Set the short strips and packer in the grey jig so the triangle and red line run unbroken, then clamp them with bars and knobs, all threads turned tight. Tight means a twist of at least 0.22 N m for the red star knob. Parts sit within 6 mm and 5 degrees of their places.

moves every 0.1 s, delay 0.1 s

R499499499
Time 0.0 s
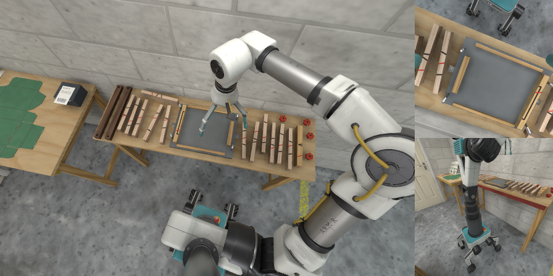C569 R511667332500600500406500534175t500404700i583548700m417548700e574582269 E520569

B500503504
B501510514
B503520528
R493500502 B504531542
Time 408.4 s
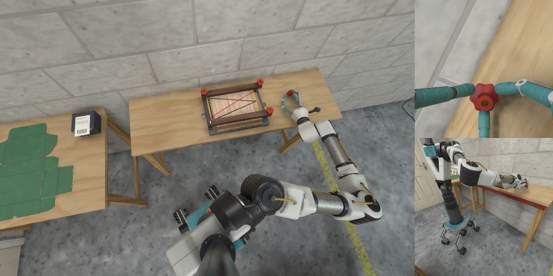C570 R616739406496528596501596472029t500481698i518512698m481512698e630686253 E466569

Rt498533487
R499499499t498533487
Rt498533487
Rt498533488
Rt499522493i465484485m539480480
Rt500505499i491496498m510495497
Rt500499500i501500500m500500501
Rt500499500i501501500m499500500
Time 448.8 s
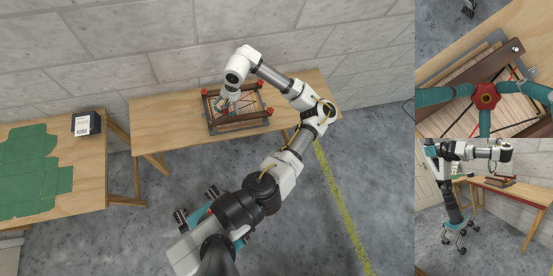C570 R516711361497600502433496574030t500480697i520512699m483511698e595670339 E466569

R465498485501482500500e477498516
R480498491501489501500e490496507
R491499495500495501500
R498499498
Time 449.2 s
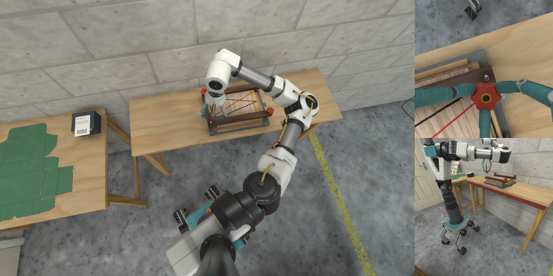C570 R505710357496600502419496558030t500480697i520512699m483512698e589669344 E466569

Ri450473472m546478476
hold
hold
hold
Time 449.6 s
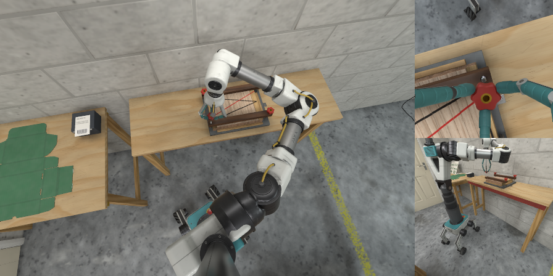C570 R504710357496600502418495557030t500480697i520512699m483512698e589669343 E466569

R498508496499501498500e500499500
R497517494499502496500e498499501
R497521494499502496500e497500501
R499517496499501497500t501530489i449473471e501501499
R500512497
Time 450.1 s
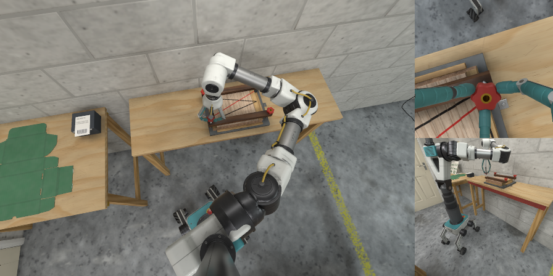C570 R504715356499600501419499559030t500480697i520512699m483512698e588669344 E466569

R500509498
hold
hold
hold
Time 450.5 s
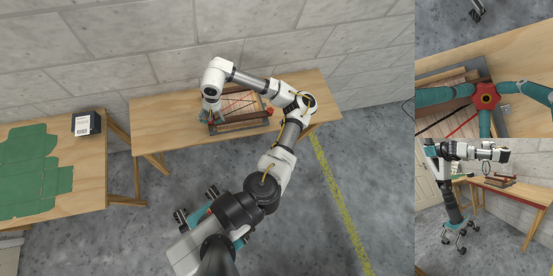C570 R504719355500600500419500559030t500480698i520512699m482511698e588670344 E466569

hold
R500500498
R499502498500504500500i449472470
R499502498500525500500
R499500498500548500500t501532488i447471468m550478473
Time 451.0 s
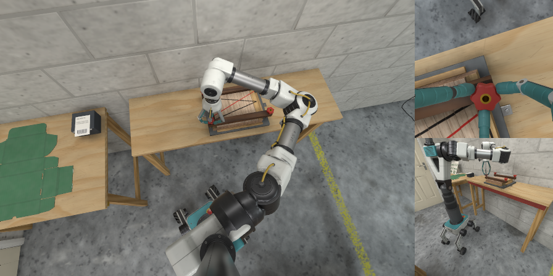C570 R504720356500600500425500566030t500480698i519512699m482511698e588670344 E466569

R498500497500565500500t501536485i443469463m554475469
R498500498500571500500i444469464
R498500498500573500500t501536486i445470466
R498500498500574500500t501536486
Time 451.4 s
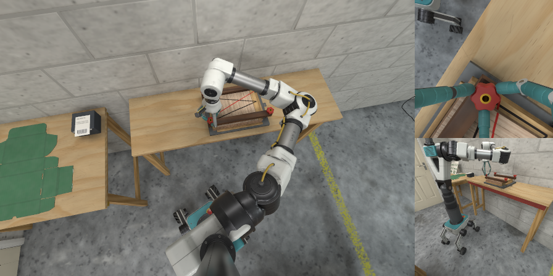C570 R503720355500600500484500599029t500480698i519512699m482511698e588671344 E466569

R498500499500574500500
R498500499499574500500
R498500499499573500500e502499499
R498500500499573500500
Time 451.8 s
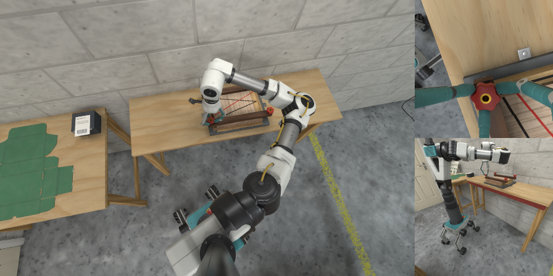C570 R503720355500600500567500575029t500480698i519512699m482511698e588672344 E466569

R498500500500573500500
R499501500500574500500
R499500500500574500500
R500500500500574500500
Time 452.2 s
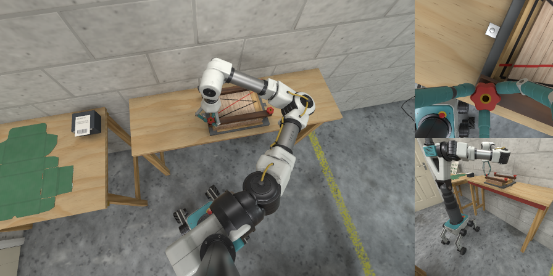C570 R503720356500600500600500496029t500480698i519512699m482511698e587672345 E466569

R500500500500574500500
R500500500500574500500
R501500500500573501500
R501500499500573501500e506498497
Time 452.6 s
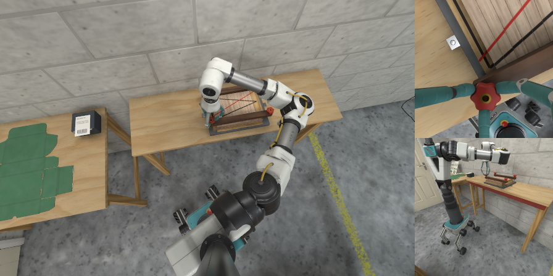C570 R503720356500600500551500414029t500480698i519512699m482511698e587673345 E466569

R501500499500573500500
R501500499500574500500t501535486i444470465m554476469
R501500498500574500500
R501500498500574500500
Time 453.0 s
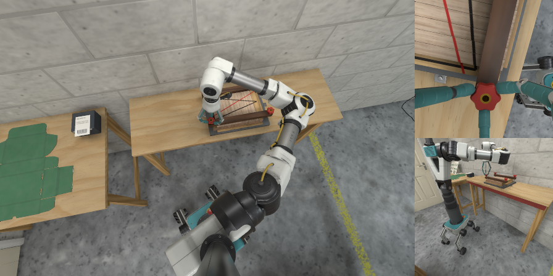C570 R504720356500600500466500406029t500480698i519512699m482511698e588672344 E466569

R501500498500573500500
R501500497500569500500
R500500497501549500500
hold
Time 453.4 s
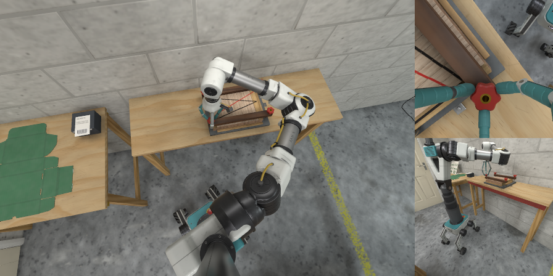C570 R504720356500600500411500454029t500480698i519512699m482511698e588673344 E466569

hold
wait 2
Rt501527491i456476477m542481480
R500500498500499499500t500509498i484491495m516493496
R500500498500498499500t500499500i500500501m500500501
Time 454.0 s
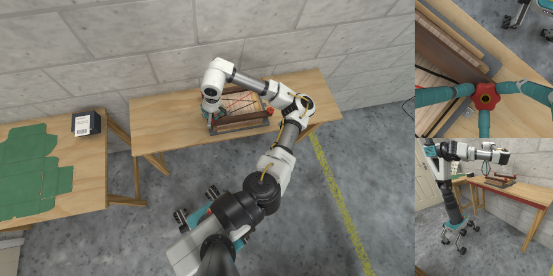C570 R504720356500600500406500466030t500480698i519512699m482511698e588673344 E466569

R500501498500495500500i501501500m499501500
R500501498500489500500t500499500i501501500
R499500498500480500500t500499499i501501499m499501499
R499498498500464500500t500497500i503501500m499502500
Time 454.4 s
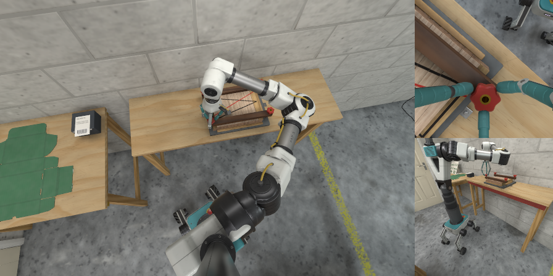C570 R504721356500600500408500461035t500478698i521514699m479512699e588673344 E466569

R499498498500447500500t500497500m499502500
R499497498500436500500t500499500m500502499e503495499
R499498498501432500500t500499500m498501500
R499497499501432500500t500498501i501500500
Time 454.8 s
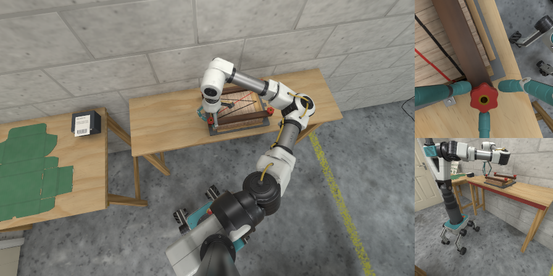C570 R504720356500600500442500418040t500475698i524515699m478514699e588673344 E466569

R499498498500432500500t500497501m498500501
R499498499500431500500t500497501i501500500
R499498498500431500500i501500500
R499498498500431500500m499500500
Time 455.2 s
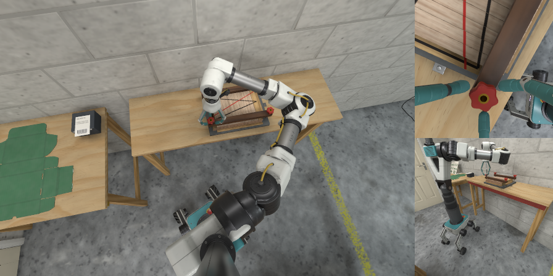C570 R503720356500600500521500402044t500472699i524514699m475514699e587672344 E466569

R499498498500431500500
R499498498500431500500
R500498499501431500500
R500498498501431500500
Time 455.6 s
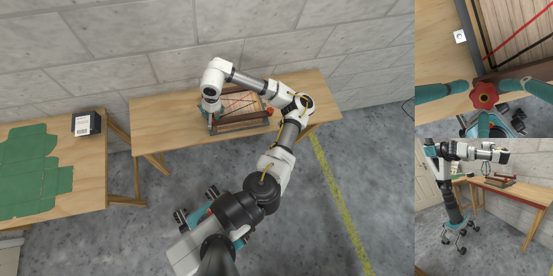C570 R503720356500600500587500451045t500471699i525514699m474514699e587672344 E466569

R500499499500431500500
R500499499500431500500e504496498
R500499499500431500500
R500498498500431500500
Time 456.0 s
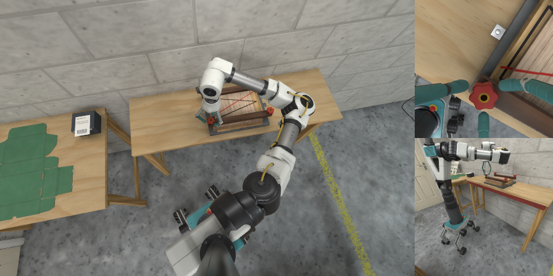C570 R503720356500600500591500542045t500471699i525514699m474514699e588671344 E466569

R499499498500432500500
R499499499500432500500
R499499499500431500500
R500499498500431500500
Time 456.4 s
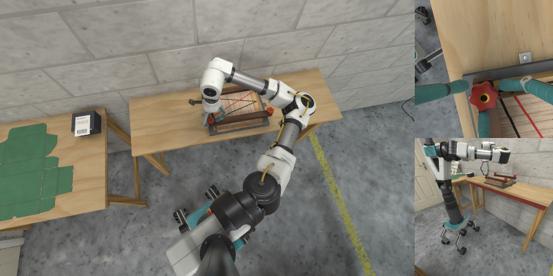C570 R503720356500600500540500592045t500471699i525514699m474514699e588671344 E466569

R500499498500431500500
R500499498500431500500
R500498499500435500500
R500498499500454500500
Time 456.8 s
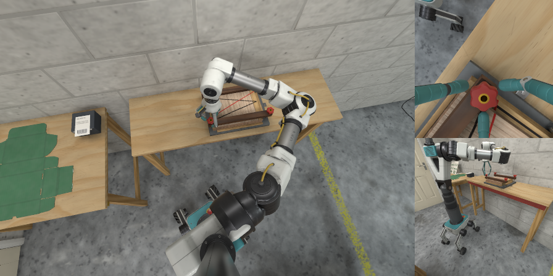C570 R503720356500600500459500591045t500471699i525514699m474514699e588671344 E466569

hold
hold
hold
hold
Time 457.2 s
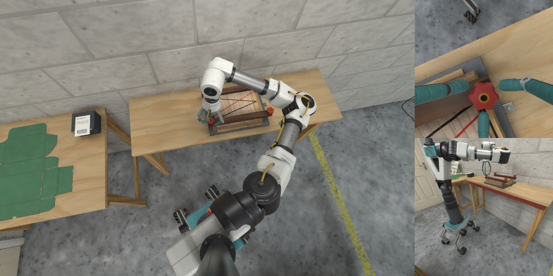C570 R503720356500600500426500567045t500471699i525514699m474514699e588671344 E466569

Rt500502500i498499500m502499500
Rt500504500i496498500m504498500
Ri496498500m504498500
Rt500504500i496498500m504498500
R499499498500502500500t500504500i496498500m504498500
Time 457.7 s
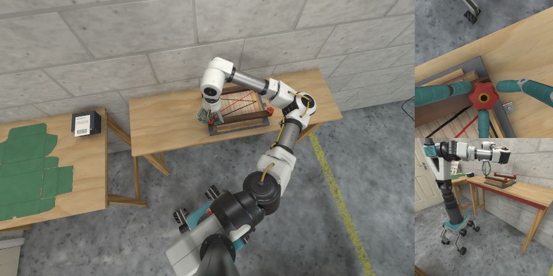C570 R503720356500600500426500568036t500476699i522513699m479512699e588671344 E466569

R499499498500503500500t500504500i501500500m504498500
R500499499500507500500t500506498i491494497m509495497
R500499499500514500500t500522492i471483488m529483488e502496499
R499499499500533500500t500531488i460477481m539476481
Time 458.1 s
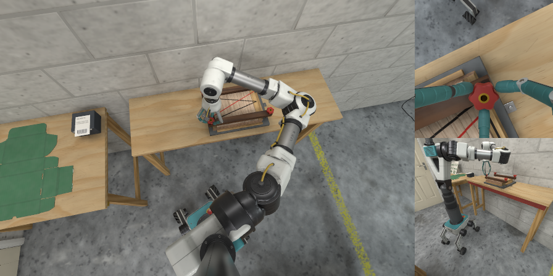C570 R503720356500600500432500573032t500478698i520511699m481512699e588671344 E466569

R499499498500552500500i460479481m537476481
R499499498500565500500t500529489
R500499498500569499500i462479482
R500499498500571499500i462478482
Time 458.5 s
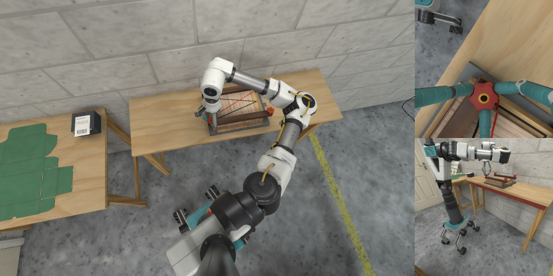C570 R503720355500600500484500599030t500479698i519512699m482512699e588670344 E466569

R500499499500571500500
R500499499500571500500m535475481
R500499498500571500500
R499499498500571500500
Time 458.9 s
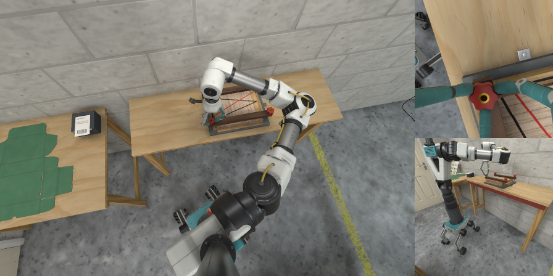C570 R503720356500600500572500569030t500479698i519511699m483512699e588671344 E466569

R499499498500571500500e503498498
R499499498500571500500m535474482
R499499498500571500500
R499499498500571500500
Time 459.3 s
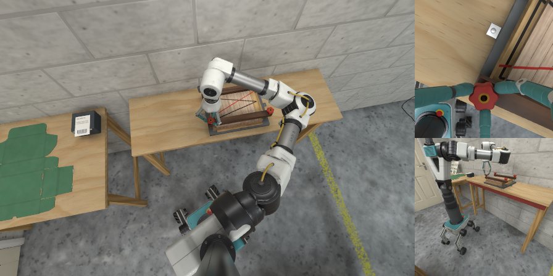C570 R503720356500600500600500501030t500479698i519511699m482512699e587672344 E466569

R499499499500571500500t500531488i459478480m537472480
R500499498500571500500t500535486i454475476m541469476
R500499498500571500500t500539483i450472471m546467471
R499499498500571500500t500532487i458476478m539471478
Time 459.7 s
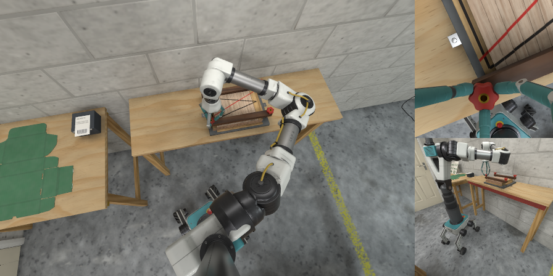C570 R503720356500600500557500418030t500479698i518511699m482511699e587672344 E466569

R499498498500571500500t500529489i463479482m535474482
R499498499500571500500e503498499
R499499499500571500500t500533487i458476479m539471478
R499499499500571500500t500529489i463479482m534474482
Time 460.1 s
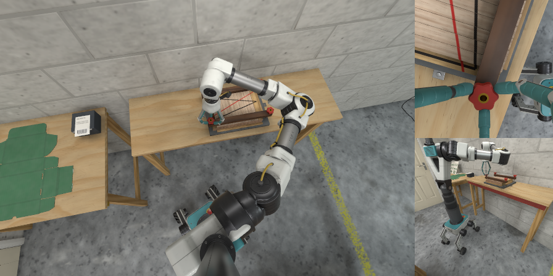C570 R503720356500600500486500401030t500479698i519511699m482511699e587673344 E466569

R499499499500571500500
R499499499500571500500
R499499499500567500500t500531488i460477480m537472480
R500499499500547500500t500536485i456474476m542470475
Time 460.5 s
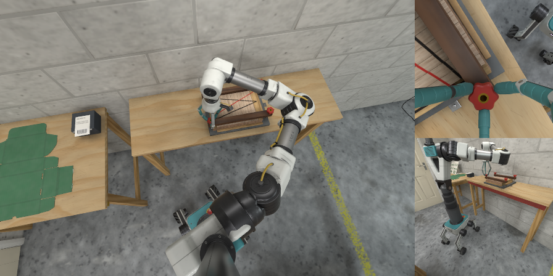C570 R503720356500600500416500446030t500478698i519511699m482511699e587673344 E466569

Rt500540483i451472472m546467471
Rt500533487i459476479m539471478
Rt500529489i463478482m534473481
hold
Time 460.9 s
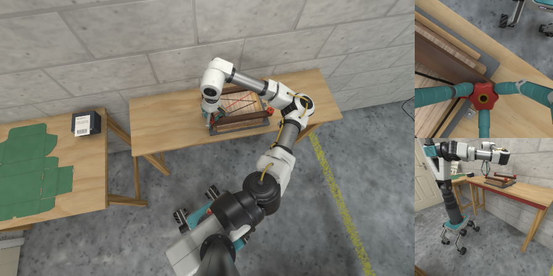C570 R503720356500600500403500474030t500479698i518511699m482511699e587673344 E466569

Rt500522493i472483488m527479488
Rt500508498i490494497m509493497
Rt500499500i500501500m500501500
R500499499500498500500t500499500i501501500m499500500
R499499499500496500500t500499500i501501500m499500500
R499499498501489500500t500498500i501500500m499500500
R499499498501481500500t500497500i502501500m497501500
